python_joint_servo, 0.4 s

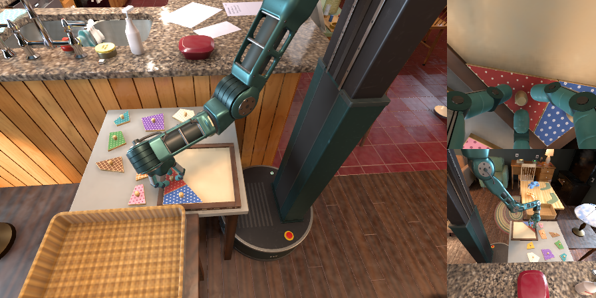R joints -30 25 60 -40 -101 -84, 439 129 782, -16 -9 -98, -32 95 -3, 26, tips 0 -21 152, 18 11 152, -19 11 152. Torso joints 727. Base. Camera 310 537 1414, -7 -63 -77, -100 9 2
arm.servo_j([-0.522, 0.432, 1.044, -0.691, -1.771, -1.473])
arm.gripper.move(0.026)
arm.move_thumb(0.000, -0.021, 0.152)
arm.move_index(0.018, 0.011, 0.152)
arm.move_middle(-0.019, 0.011, 0.152)
torso.move(0.727)
base.move(0.000, 0.000, 0.000)

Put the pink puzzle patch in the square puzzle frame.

arm.servo_j([-0.501, 0.485, 1.110, -0.682, -1.841, -1.452])
arm.gripper.move(0.030)
arm.move_thumb(0.000, -0.023, 0.152)
arm.move_index(0.021, 0.011, 0.152)
arm.move_middle(-0.020, 0.012, 0.152)
